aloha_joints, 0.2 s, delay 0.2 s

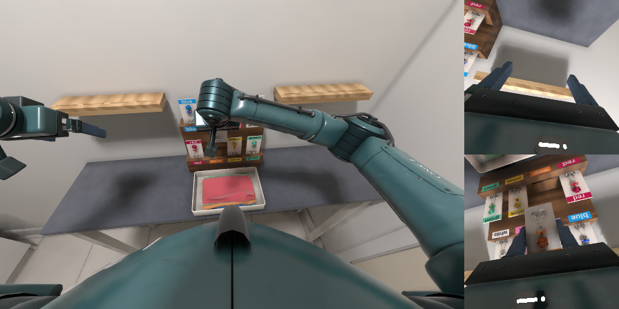R joints 76 9 -75 102 41 -98 76, 498 44 232, 61 6 -79, -9 100 0, 55. L joints 81 98 -65 136 76 -73 47, 394 381 298, 61 6 -79, -10 99 -1, 109. Torso joints 378. Base. Head 0 48. Camera 108 0 544, 67 0 -74, 0 -100 0
[1.408, 1.715, -1.131, 2.369, 1.322, -1.271, 0.815, 0.99, 1.323, 0.160, -1.305, 1.785, 0.711, -1.718, 1.332, 0.50, 0.378, 0.000, 0.000, 0.000, 0.000, 0.836]

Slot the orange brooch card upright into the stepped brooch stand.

[1.411, 1.713, -1.128, 2.368, 1.325, -1.275, 0.814, 0.99, 1.256, 0.107, -1.373, 1.659, 0.623, -1.606, 1.327, 0.47, 0.377, 0.000, 0.000, 0.000, -0.001, 0.833]
